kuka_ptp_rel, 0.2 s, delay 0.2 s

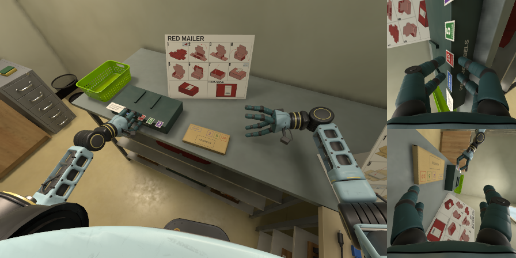R joints 30 30 -21 71 109 -84 -90, 519 -129 929, -1 96 -28, -8 27 96, 112, tips 18 -66 131, 19 66 131, -19 66 131, -19 -66 131. L joints -22 33 11 113 52 -32 -19, 510 344 864, 86 -21 -47, -45 11 -89, 22, tips 18 19 131, 19 -19 131, -19 -20 131, -19 19 131. Torso joints 705. Base. Head 10 54. Camera 124 13 1395, 57 10 -81, 18 -98 0

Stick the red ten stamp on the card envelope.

L: GRIP(13.7)
L: SET_thumb({thumb_x 0.0, thumb_y -2.3, thumb_z 0.0})
L: SET_index({index_x 0.0, index_y 1.2, index_z 0.0})
L: SET_ring({ring_x 0.0, ring_y 1.6, ring_z 0.6})
